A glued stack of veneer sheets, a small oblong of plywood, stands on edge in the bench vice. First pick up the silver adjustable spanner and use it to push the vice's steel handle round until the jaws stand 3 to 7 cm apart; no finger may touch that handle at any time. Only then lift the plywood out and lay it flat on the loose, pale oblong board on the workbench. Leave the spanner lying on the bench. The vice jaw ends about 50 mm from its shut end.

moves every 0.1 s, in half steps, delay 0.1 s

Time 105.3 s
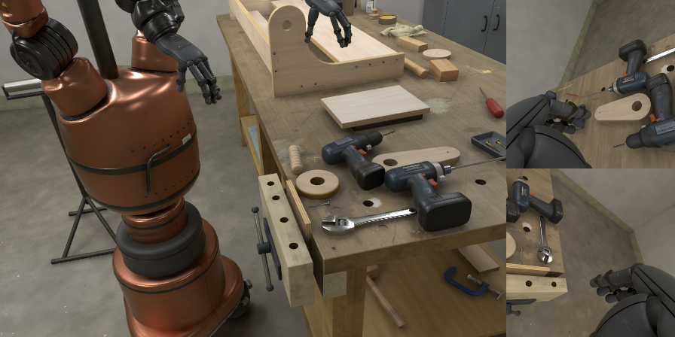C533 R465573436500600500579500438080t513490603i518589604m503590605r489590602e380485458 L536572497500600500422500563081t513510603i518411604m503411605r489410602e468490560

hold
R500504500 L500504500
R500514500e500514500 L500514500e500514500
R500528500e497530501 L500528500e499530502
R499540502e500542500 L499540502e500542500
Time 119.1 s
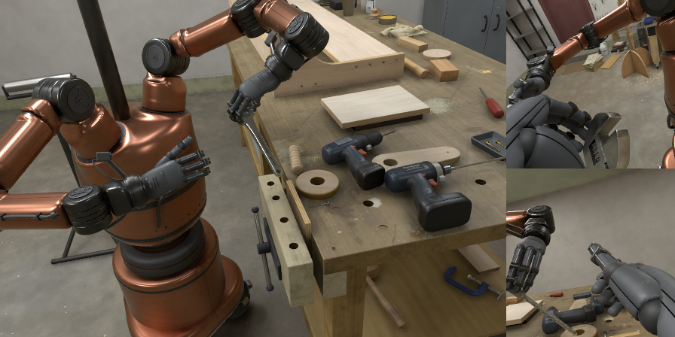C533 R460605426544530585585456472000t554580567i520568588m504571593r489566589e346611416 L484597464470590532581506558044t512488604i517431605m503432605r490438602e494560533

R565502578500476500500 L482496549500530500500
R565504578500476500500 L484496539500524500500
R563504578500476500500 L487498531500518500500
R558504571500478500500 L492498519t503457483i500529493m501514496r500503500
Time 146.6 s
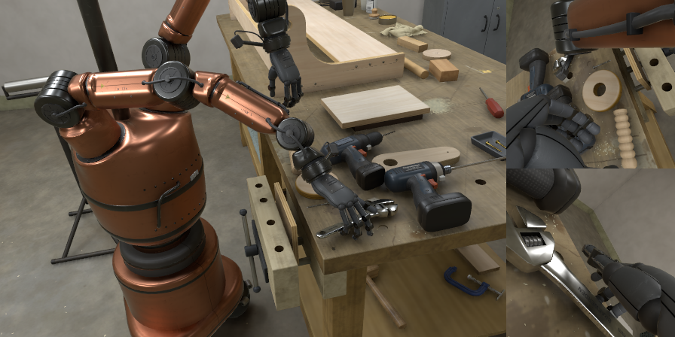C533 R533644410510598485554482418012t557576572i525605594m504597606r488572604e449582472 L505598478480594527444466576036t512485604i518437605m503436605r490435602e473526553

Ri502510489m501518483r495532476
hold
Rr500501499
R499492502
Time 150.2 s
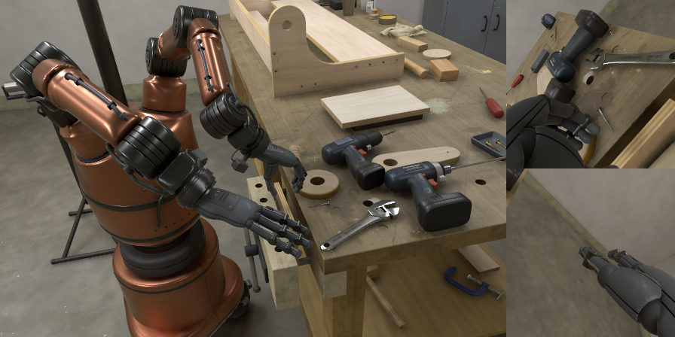C533 R489609365517598493591482464041t558574573i528622578m505632582r481625578e402555425 L503629427500600500401500484036t512485604i518437605m503436605r490435602e460557494

R500500500
hold
R501502503
hold
R502500501
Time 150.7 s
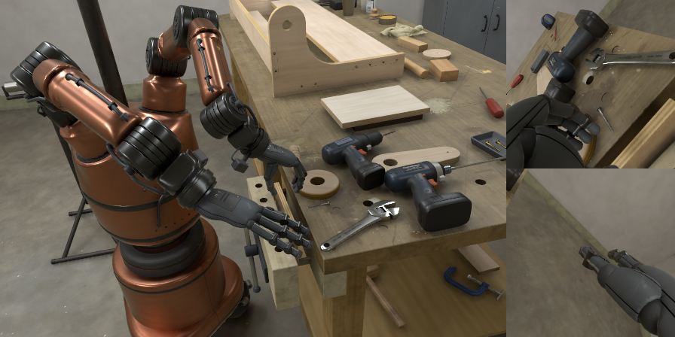C533 R490610365517598493591482464041t558574573i528622578m505632582r481625578e402555425 L503629427500600500401500485036t512485604i518437605m503436605r490435602e460557494

hold
hold
L497508501
L495516502
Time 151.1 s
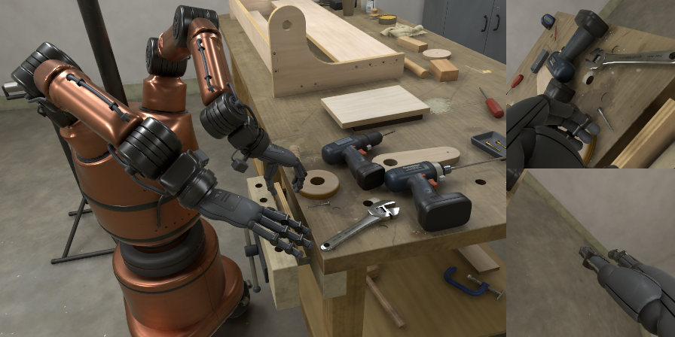C533 R490610365517598493591482464041t558574573i528622578m505632582r481625578e403555425 L503629427500600500401500485036t512485604i518437605m503436605r490435602e460557494

L492522503
L493524501
L495528502
L497528503
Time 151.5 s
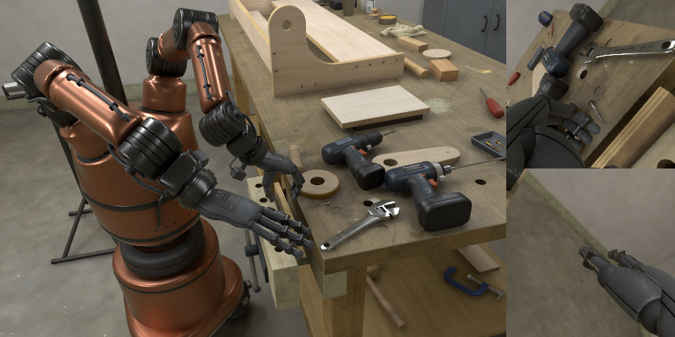C533 R490610365517598493591482464041t558574573i528622578m505632582r481625578e403555425 L502634427500600500401500485036t512485604i518437605m503436605r490435602e460558493

L497524503
L497520501
L500516500
L500512500
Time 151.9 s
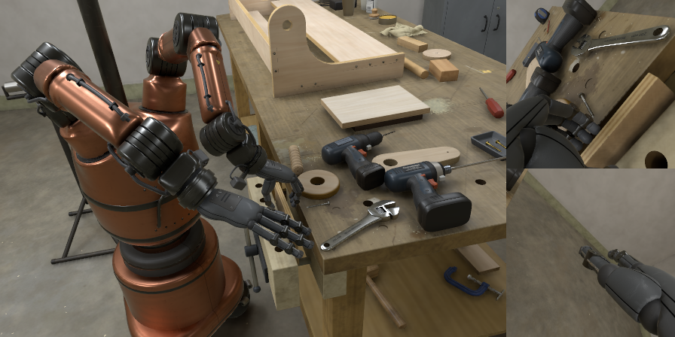C533 R490610365517598493591482464041t558574573i528622578m505632582r481625578e403555425 L501639427500600500401500485036t512485604i518437605m503436605r490435602e460560492

hold
L499502502
hold
hold
L500498500t500496500i500504500m500505500r500505500
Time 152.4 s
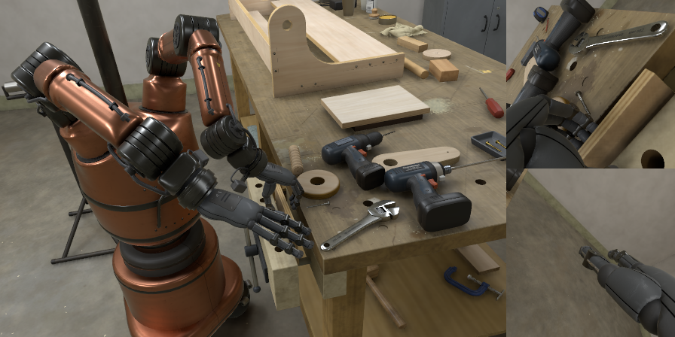C533 R490610365517598493591482464041t558574573i528622578m505632582r481625578e403555425 L502641427500600500401500485036t512485604i518437605m503436605r490435602e460561492

hold
Lt500496500i500504500m500505500r500506500
Lt500497500i500504500m500505500r500506500
Lt500497500i500504500m500505500r500506500
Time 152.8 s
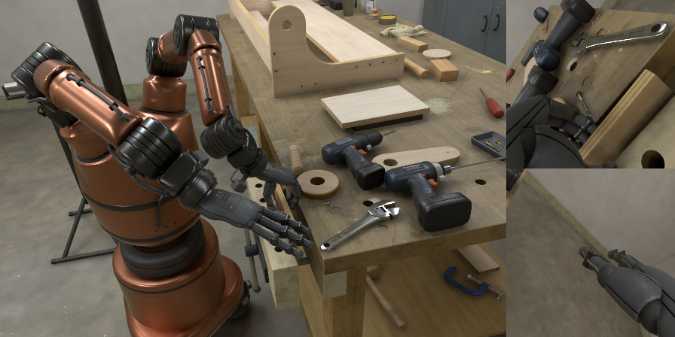C533 R490610365517598493591482464041t558574573i528622578m505632582r481625578e403555425 L502640427500600500401500485027t512481604i518441605m503442605r490441602e460561492

Lt500497500i500504500m500505500r500506500
Lt500497500i500504500m500505500r500506500
Lt500497500i500504500m500505500r500506500
Lt500497500i500504500m500505500r500506500
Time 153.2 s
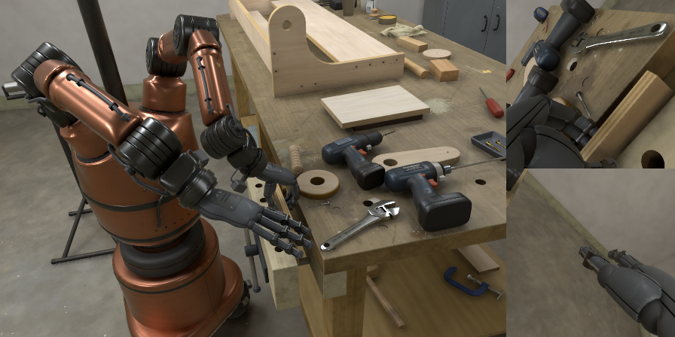C533 R490610365517598493591482464041t558574573i528622578m505632582r481625578e403555425 L502640427500600500401500485018t513478604i518446605m503448605r490449603e460561492

Lt500502500i500504500m500505500r500506500
Li500504500m500505500r500506499
Li500504500m500505500
Li500504500m500505500r500501499
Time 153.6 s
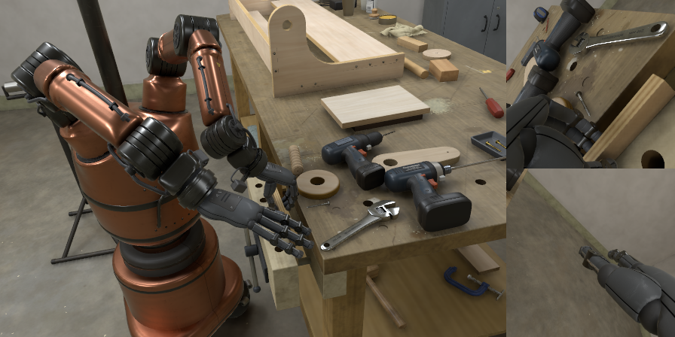C533 R490610365517598493591482464041t558574573i528622578m505632582r481625578e403555425 L502640427500600500401500485013t513478604i518451605m503454605r490455603e460561492

Li500504500m500501500
Li500505500
Lt500498500i500503500m500502499
Lt501490498i500503498m500505498
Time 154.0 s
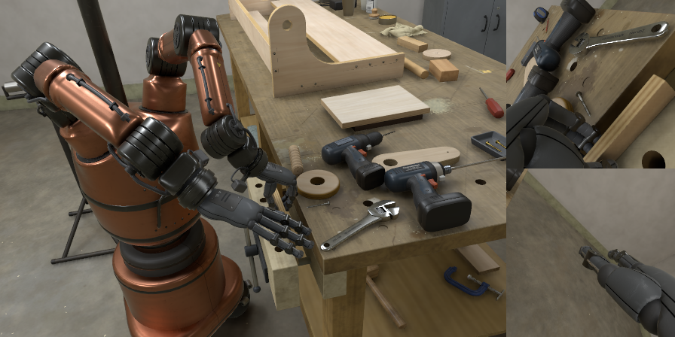C533 R490610365517598493591482464041t558574573i528622578m505632582r481625578e403555425 L502640427500600500401500485011t513479604i518455606m503455606r490455602e460561492

Lt501482496i499507496m500507497r500502499
Lt502478493i499510495m501508496
Lt502480493
Lt502479493i500511495m501510495r500503499
Lt502480493
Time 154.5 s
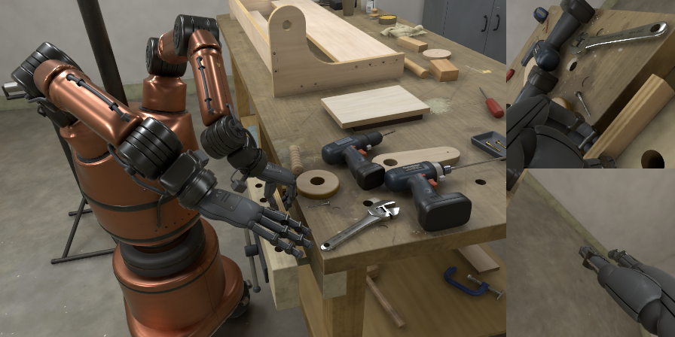C533 R490610365517598493591482464041t558574573i528622578m505632582r481625578e403555425 L502640427500600500401500485007t513475604i517456605m504456606r489456602e460561492

hold
hold
L498490499
L498478499e506492507
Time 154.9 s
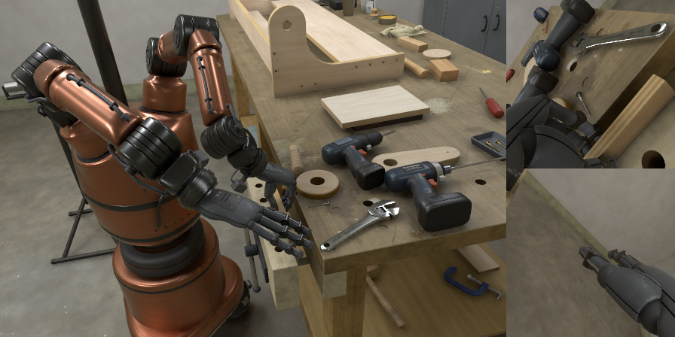C533 R490610365517598493591482464041t558574573i528622578m505632582r481625578e403555425 L502640427500600500401500485007t513476604i520457604m502457606r489456602e460561492

L498462499
L499448502500498500500
L499432502
L500422500
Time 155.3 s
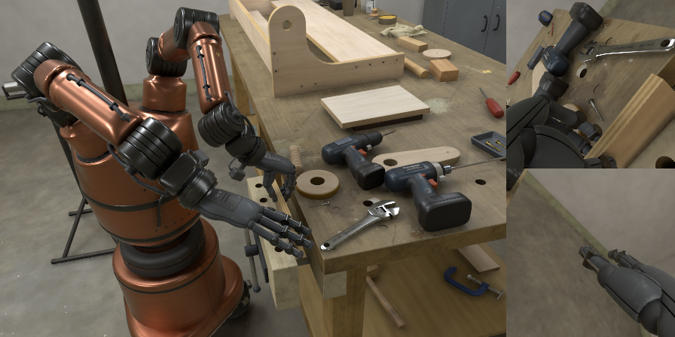C533 R490610365517598493591482464041t558574573i528622578m505632582r481625578e403555425 L502630427500600500401500484007t513476604i520457604m502457605r489457602e460556494

L500412500
L501408503
L505410509501500498500t501478492
L510420517502500496500
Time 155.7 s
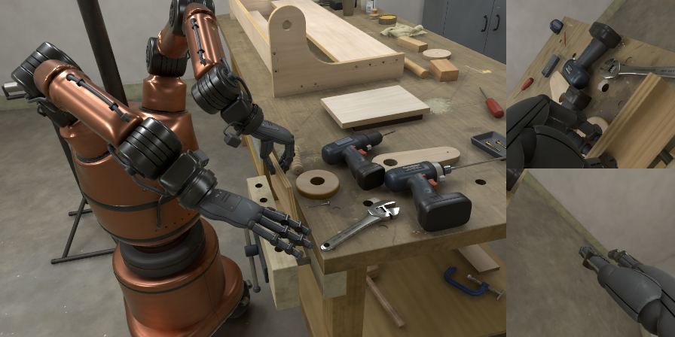C533 R490610365517598493591482464041t558574573i528622578m505632582r481625578e403555425 L502613427500600500401500484007t513476604i520457604m502457605r489457601e459550497

L521434532500500494500
L530452549502500490500
L542470567503500486500
L551484577505500483500e517456554
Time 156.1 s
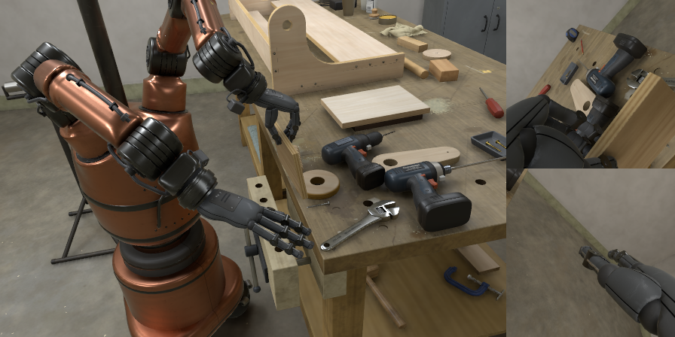C533 R490610365517598493591482464041t558574573i528622578m505632582r481625578e403555425 L507600436506600501401506484007t513476604i520457604m502457605r489457601e459542504

L556494585505500483500e518460557
L557498588505502483500e512464557
L558500591506502481500e507468552
L556500590506500481500e506472548
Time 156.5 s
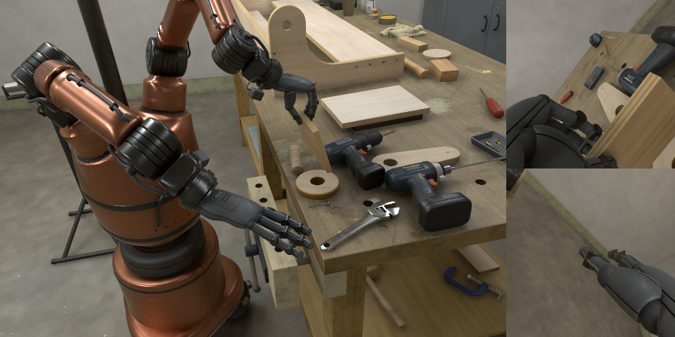C533 R490610365517598493592482464041t558574573i528622578m505632582r481625578e403555425 L520600454520598505403520486007t513476604i520457604m502457605r489457601e462533516

L558498591506500481500t500478492m502509495r501502499
L558500591504500480500
L556500590504500480500
L557500592506500481500
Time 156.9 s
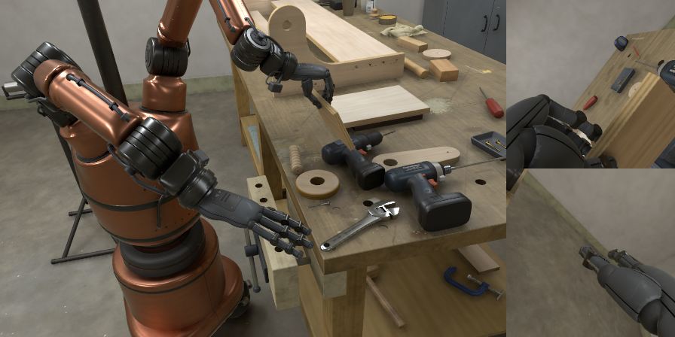C533 R490610365517598493591482464041t558574573i528622578m505632582r481625578e403555425 L534600474534594508407535487006t513476604i520457604m501458605r490458601e463527526

L558500591506500481500t499478492i497511495m503510495r500501500
L558500591506500481500
L558500591504500480500
L558500591504502480500
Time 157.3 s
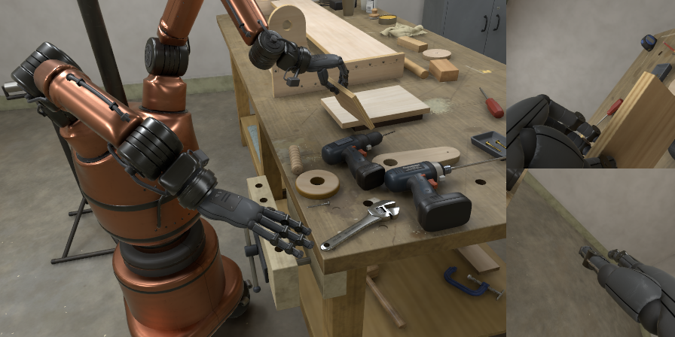C533 R490610365517598493591482464041t558574573i528622578m505632582r481625578e403555425 L547600493547587511413548488006t513476604i517456605m501458606r490458601e465525534

L557504588505502483500i499511496m503510494
L556506585505500483500
L553512582505500483500
L550516579504500484500
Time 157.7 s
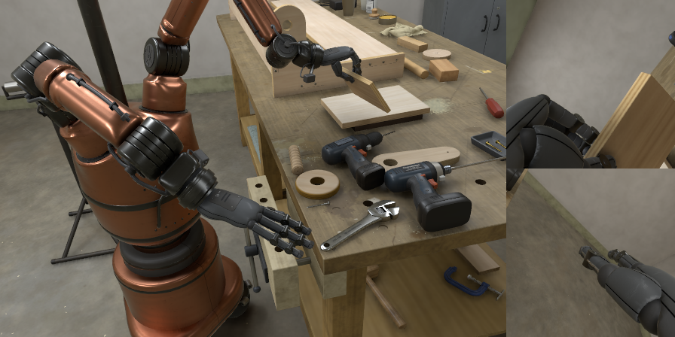C533 R490610365517598493591482464041t558574573i528622578m505632582r481625578e403555425 L560601512559580513420560491006t513475604i516455606m501458606r490458601e470526540

L548522573503500488500
L547526571503500488500
L541526564502500490500
L536522556501500492500t498480493m503511494
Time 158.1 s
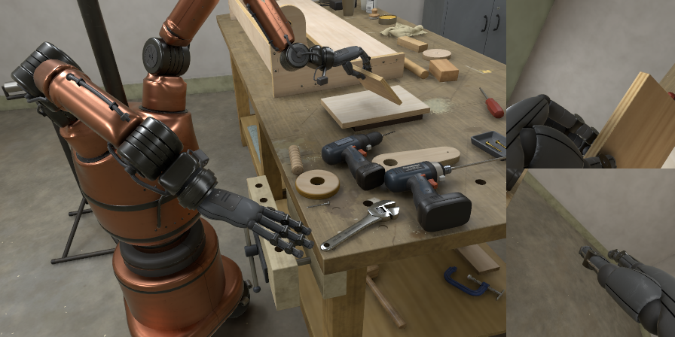C533 R490610365517598493591482464041t558574573i528622578m505632582r481625578e403555425 L571606528566574515426567492006t513475604i516455606m501458606r490458601e477531543

L528518544501502492500
L521512534
L511506520502500496500i501511495m501509495r500501499
hold
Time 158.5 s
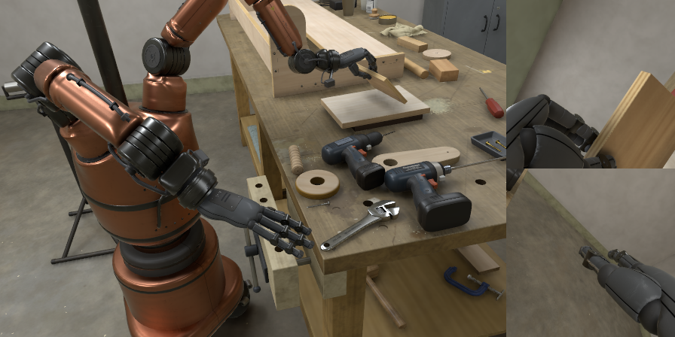C533 R490610365517598493591482464041t558574573i528622578m505632582r481625578e403555425 L577610537569571515429570493006t513475604i516455606m504457606r490458602e482535546

hold
L498498499t497479492m499508495
hold
hold
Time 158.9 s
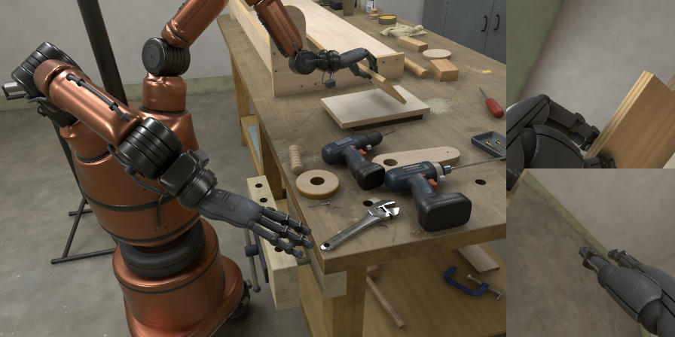C533 R490610365517598493591482464041t558574573i528622578m505632582r481625578e403555425 L577610537569570516430571493007t512475604i517455605m504457606r489457601e483536546

L498502499m501511494
L496506498
L494510498502500501500
L494512498t499480493m503512493
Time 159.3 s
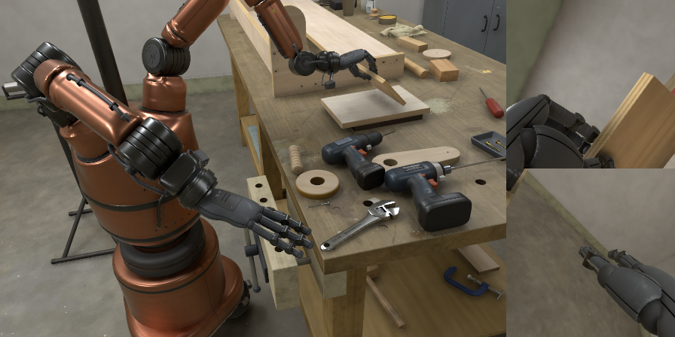C533 R490610365517598493591482464041t558574573i528622578m505632582r481625578e403555425 L577611537569570516430571494006t512475604i517455605m501457606r489457601e483536546

L494512498502500501500
L494510500503500499500
L486514498m501511494
L476522497502500496500
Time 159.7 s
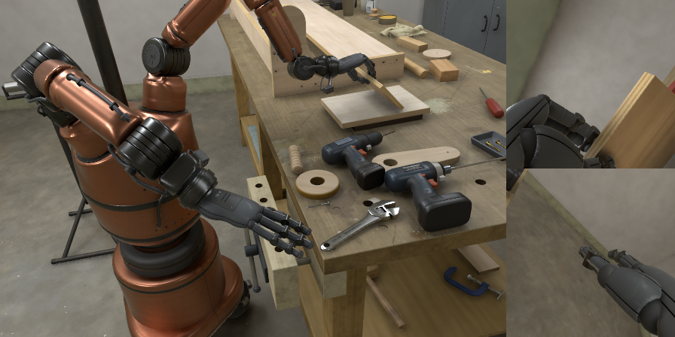C533 R490610365517598493591482464041t558574573i528622578m505632582r481625578e403555425 L576614536569570517430571495006t512475604i517456605m504457606r489457601e484538544

L474526496m500509495e506514481
L476528497502500496500t498484495i500508497m499507496
L486518498t499494498i500502499m499502499r500500501
L496506500t500500499i500498500m500498500r500498500
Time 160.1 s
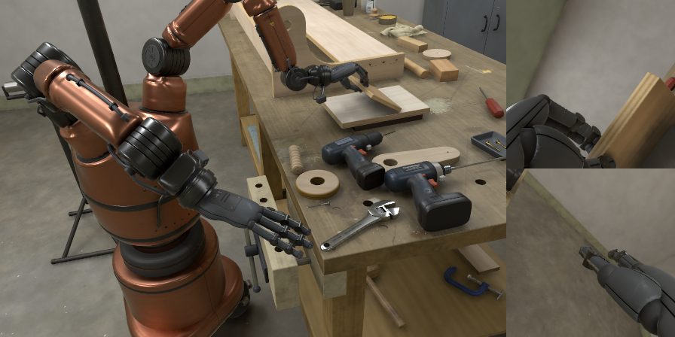C533 R490610365517598493591482464041t558574573i528622578m505632582r481625578e403555425 L570619535571568518432573496007t512477605i517456605m505457606r490458601e485540541

Lt500502499i500496500m501496500r500495500
Lt500503499i500494500m501494500r500494500
Lt500504500i500489500m500487500r500491500
Li500491501m499490500r500491501
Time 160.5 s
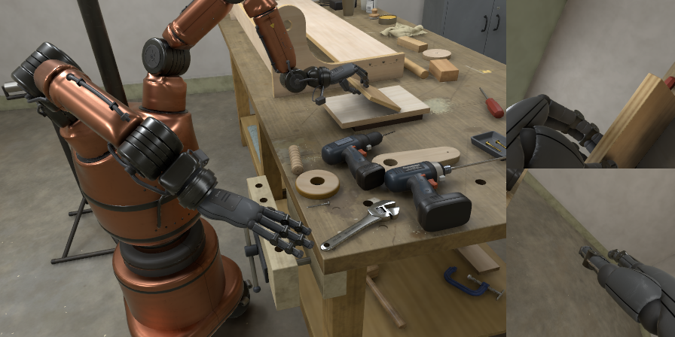C533 R490610365517598493591482464041t558574573i528622578m505632582r481625578e403555425 L570620536571568518432573495017t512481604i517452605m505452606r490453601e486541541

Li500495501r500493501
L497500501498500499500t500506500i500492500m499493500r500490501
L495510502488500502500t500508500i500492500m499492500r500490500
L495520502483500506500t500508500e510504519
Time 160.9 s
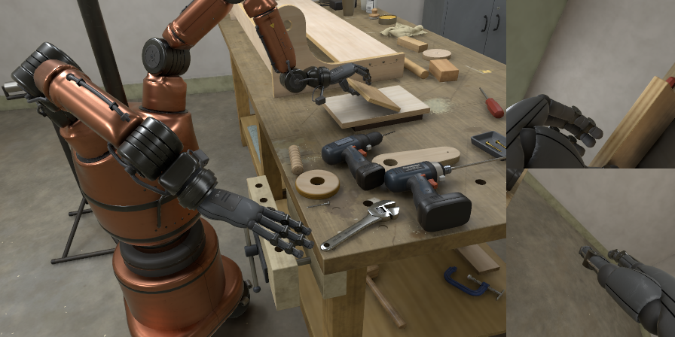C533 R490610365517598493591482464041t558574573i528622578m505632582r481625578e403555425 L570620536571568516432573494033t513487604i517441605m504441606r490441602e486541541

L495522502485500509500t500505500e510504523
L497520501493500512500e506502522
L500518500498500514500t501500500e503500519
L500518500497500518500t500498500e501496520
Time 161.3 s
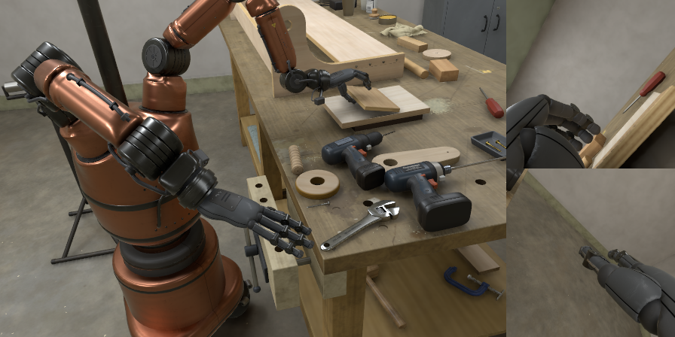C533 R490610365517598493591482464041t558574573i528622578m505632582r481625578e403555425 L569625536566575510426567488045t512494604i517437606m504436606r490436602e487541545

L500514500495500522500t500497500e497490524
L497510501496500526500t500497500e493486523
L493508501494500530500t500497500
L487506499494500532500
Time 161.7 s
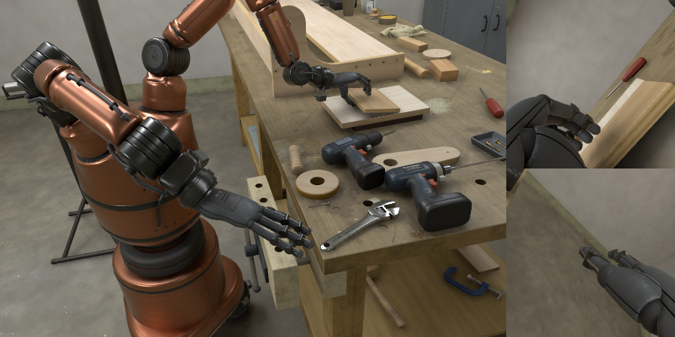C533 R490610365517598493591482464041t558574573i528622578m505632582r481625578e403555425 L569629536552585508416552487040t513489604i517437606m504436606r490436602e487540550

L482504497495500533500
L480500496497500529500
L486498497497500518500
Lt500498501
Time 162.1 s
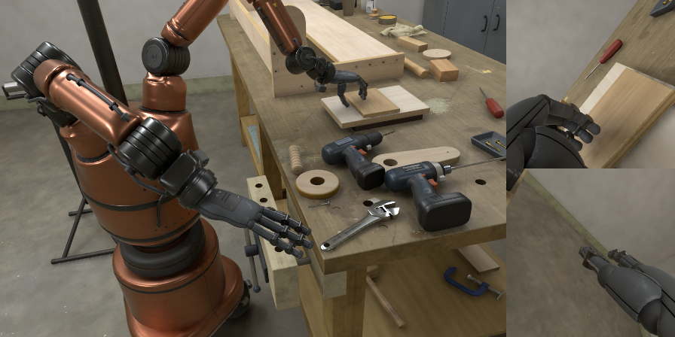C533 R490610365517598493591482464041t558574573i528622578m505632582r481625578e403555425 L565629535532595505407532485040t513488604i517437606m504436606r490436602e483535552

Lt500497500
hold
L498498499
L494490500
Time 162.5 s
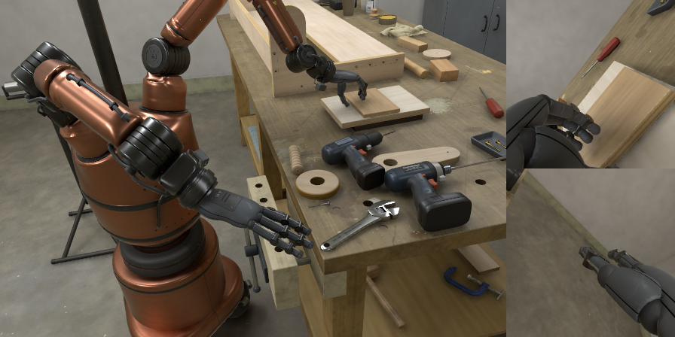C533 R490610365517598493591482464041t558574573i528622578m505632582r481625578e403555425 L564630535530595505406531485037t513486604i517437606m504436606r490436602e483534552

L489478500
L487464499
L486450497i500499500r500499500
L490434498
